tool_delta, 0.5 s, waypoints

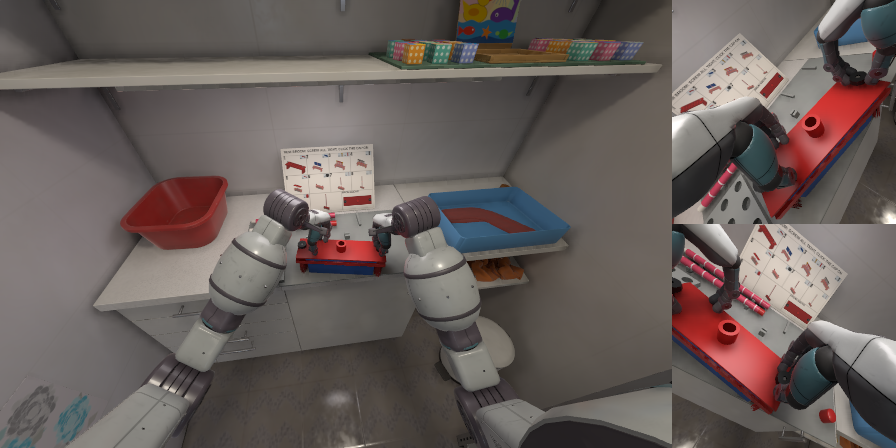R 148 558 509, 0 100 -1, -13 1 99, 20, tips 22 35 153, 30 76 154, 5 75 154. L -56 560 525, 0 100 0, -38 0 -92, 45, tips 21 -23 153, 30 -87 154, 6 -90 154. Base. Head -8 42. Camera 1551, 0 67 74, 100 0 0

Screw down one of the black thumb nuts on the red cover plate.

R496525501500500500485t502526491i500484494m501493497 L499499515500500500497t501496500i500497501m500500500 B500500500
